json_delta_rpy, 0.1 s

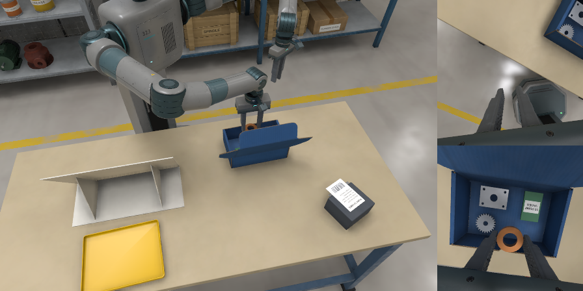R 573 71 98, -1 0 -100, -57 -82 1, 53. L 486 346 150, 1 -11 -99, 3 -99 11, 25. Base. Camera 1110 -623 1068, -46 43 -78, 72 70 -4

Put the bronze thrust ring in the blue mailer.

{"right": {"position": {"x": 0.2, "y": -0.9, "z": -16.6}, "grip": 0.34}, "left": {"position": {"x": 0.0, "y": -0.5, "z": 0.2}}}
